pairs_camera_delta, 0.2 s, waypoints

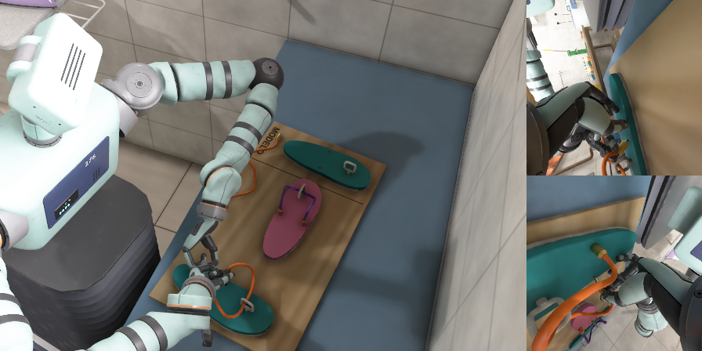R -79 204 1134, 69 -12 71, -71 -26 65, 0, tips 15 28 106, 15 43 106, 5 37 58. L -120 208 1162, 35 93 8, 88 -36 31, 9, tips 13 -24 105, 13 -54 105, 5 -36 63. Base. Camera 1874, 3 -63 -78

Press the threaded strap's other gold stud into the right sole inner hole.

R: position x=-2 y=+1 z=+4 thumb thumb_x=-2 thumb_y=+13 thumb_z=-4 index index_x=+1 index_y=-9 index_z=-4 middle middle_x=+0 middle_y=+0 middle_z=-1 | L: position x=+0 y=+0 z=+1 rotation rx=+0.7 ry=-0.6 rz=+0.0 grip=+1 thumb thumb_x=+2 thumb_y=+1 thumb_z=+0 index index_x=+0 index_y=-1 index_z=+1 middle middle_x=+0 middle_y=+0 middle_z=+0
